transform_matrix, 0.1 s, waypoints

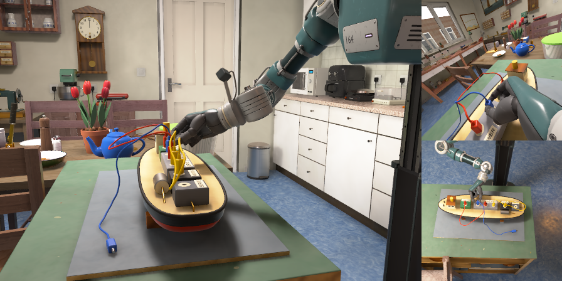R 498 -115 968, 76 33 -56, 41 -91 2, 1, tips 16 36 123, 16 59 124, 7 45 63, -11 43 56, -22 42 51. Camera 496 734 1136, -11 -98 -19, -99 11 0
matrix: 0.507 0.414 0.756 0.498 0.250 -0.910 0.330 -0.115 0.825 0.022 -0.565 0.968; gripper: 0.001; thumb: 0.016 0.036 0.123; index: 0.016 0.059 0.124; middle: 0.007 0.045 0.063; ring: -0.011 0.043 0.056; little: -0.022 0.042 0.051

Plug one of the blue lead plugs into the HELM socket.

matrix: 0.512 0.414 0.752 0.497 0.249 -0.910 0.331 -0.115 0.822 0.018 -0.569 0.956; gripper: 0.000; thumb: 0.019 0.066 0.108; index: 0.022 0.029 0.108; ring: -0.011 0.043 0.055; little: -0.021 0.041 0.052
